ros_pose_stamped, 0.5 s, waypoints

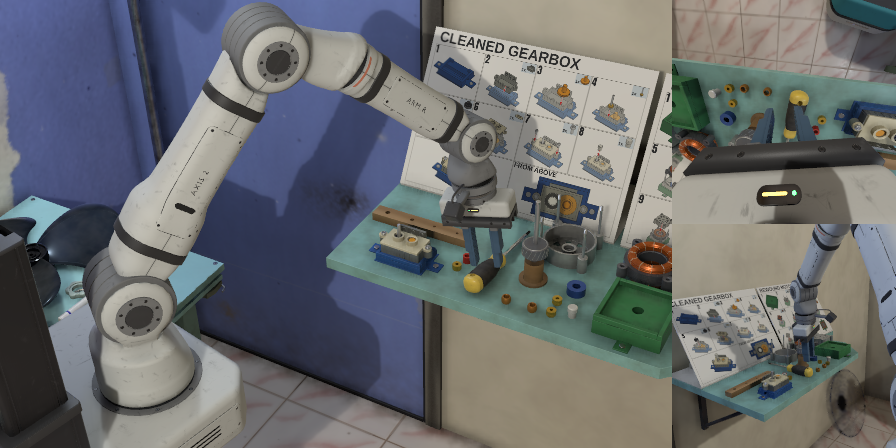R 562 -256 70, 6 -15 -99, -36 92 -16, 28. Camera -559 -1036 1108, 58 58 -58, 68 -73 -5
pose: {position: {x: 0.5623, y: -0.2558, z: 0.0697}, orientation: {x: -0.183, y: 0.980, z: -0.079, w: 0.014}}
gripper: {position: 0.0282}

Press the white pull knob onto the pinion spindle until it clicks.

pose: {position: {x: 0.5864, y: -0.3528, z: 0.0644}, orientation: {x: -0.612, y: 0.790, z: -0.017, w: 0.017}}
gripper: {position: 0.0280}
